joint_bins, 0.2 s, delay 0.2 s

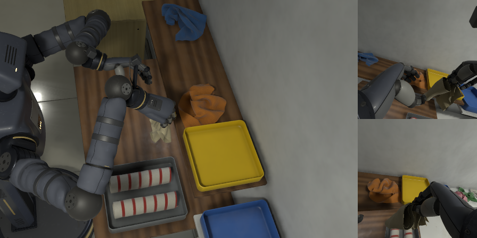R joints 131 45 -85 100 83 -96 84, 532 -194 1422, 24 22 -94, 88 -45 12, 0, tips 14 39 125, 21 52 126, 3 51 126, -13 47 122, -28 49 109. L joints 102 14 -58 117 45 -101 128, 476 -75 1414, 46 -70 -55, -88 -43 -19, 49, tips 15 -15 125, 21 -79 125, 4 -79 125, -13 -80 121, -27 -82 109. Torso joints 778. Base. Camera 297 -818 2424, 23 50 -84, 96 -23 12

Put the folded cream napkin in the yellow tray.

128 128 128 128 128 129 130 0 128 128 128 128 128 128 128 128 128 128 128 128 128 128 128 132 126 124 124 128 132 139 132 128 128 128 128 128 128 128 128 128 128 128 128 128 128 128 128 128 128 128
